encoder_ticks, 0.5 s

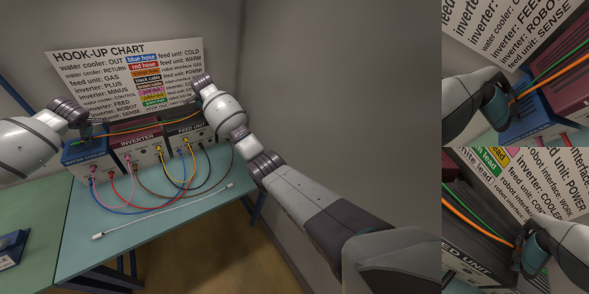R joints 64 5 -27 67 6 -74 3, 948 -90 246, 16 -26 -95, 96 26 9, 0, tips 23 43 133, 28 71 136, 9 56 78. L joints 68 53 -57 90 29 -79 46, 805 470 240, -1 31 -95, -94 -32 -9, 1, tips 24 -43 133, 27 -72 136, 9 -56 78. Torso joints 552. Base. Camera 132 -17 736, 70 -15 -70, -21 -98 0
2774,2109,1741,2816,2114,1210,2082,0,23,43,133,28,71,136,9,56,78,2827,2649,1400,3067,2376,1146,2570,1,24,-43,133,27,-72,136,9,-56,78,552,0,0,2048

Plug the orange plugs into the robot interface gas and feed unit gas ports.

2712,2221,1692,3051,2196,1088,2111,0,26,58,126,30,57,127,9,56,78,2789,2726,1405,3276,2394,1061,2637,0,27,-61,124,31,-54,125,9,-55,78,552,0,0,2048
